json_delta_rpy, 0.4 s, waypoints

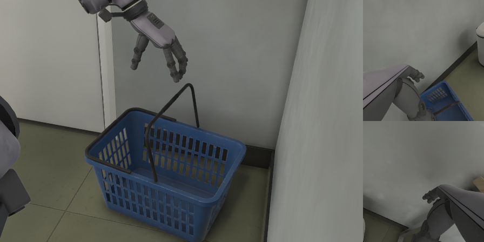R 593 -424 720, 0 0 -100, 100 0 0, 96, tips 15 -12 123, 26 105 124, 5 106 125, -16 106 122, -40 102 103. L 283 351 548, 0 0 -100, -100 0 0, 96, tips 15 12 123, 26 -105 124, 5 -106 125, -16 -106 122, -40 -102 103. Base. Camera 669 -506 1070, -28 77 -58, 93 37 4

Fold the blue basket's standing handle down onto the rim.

{"right": {"position": {"x": -0.8, "y": -0.8, "z": -0.1}}, "left": {"position": {"x": -1.1, "y": 8.6, "z": -12.4}, "rotation": {"roll": 1.9, "pitch": 0.2, "yaw": -0.5}, "grip": 0.98, "thumb": {"thumb_x": 0.0, "thumb_y": -5.0, "thumb_z": 1.0}, "index": {"index_x": 0.0, "index_y": 5.0, "index_z": 1.0}, "middle": {"middle_x": 0.0, "middle_y": 5.0, "middle_z": 0.0}, "ring": {"ring_x": 0.0, "ring_y": 5.0, "ring_z": 0.0}, "little": {"little_x": 1.0, "little_y": 4.0, "little_z": 2.0}}, "base": {"forward": 0.2, "left": 0.3, "turn_left": 0.0}}
